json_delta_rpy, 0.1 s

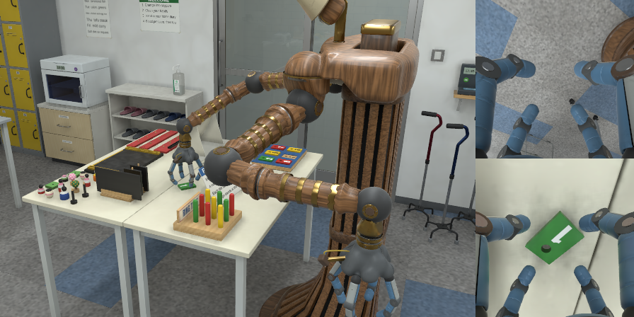R 777 -131 803, 0 0 -100, 78 -63 0, 96, tips 0 -58 179, 58 0 179, 0 58 179, -58 0 179. L -225 738 995, 0 0 -100, 97 -23 0, 80, tips 0 49 179, 49 0 179, 0 -50 179, -50 0 179. Base. Camera -312 1719 1755, 37 -85 -37, -92 -40 1

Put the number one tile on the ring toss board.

{"right": {"position": {"x": -0.8, "y": 0.3, "z": -7.6}, "grip": 0.45, "thumb": {"thumb_x": 0.0, "thumb_y": 3.5, "thumb_z": 0.0}, "index": {"index_x": -3.2, "index_y": 0.0, "index_z": 0.0}, "middle": {"middle_x": 0.0, "middle_y": -2.3, "middle_z": 0.0}, "ring": {"ring_x": 3.2, "ring_y": 0.0, "ring_z": 0.1}}}
